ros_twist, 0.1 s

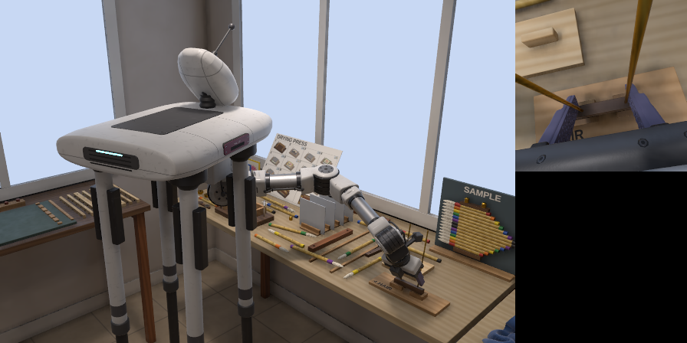R 318 -648 840, 56 -23 -80, -35 -94 2, 63. Base. Camera -1071 -857 1665, 83 45 -33, 48 -88 -1

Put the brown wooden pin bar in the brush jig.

twist: {linear: {x: -0.015, y: 0.004, z: -0.011}, angular: {x: -0.09, y: -0.41, z: 0.00}}
gripper: {position: 0.053}
cmd_vel: {linear: {x: 0.000, y: 0.000}, angular: {z: 0.00}}
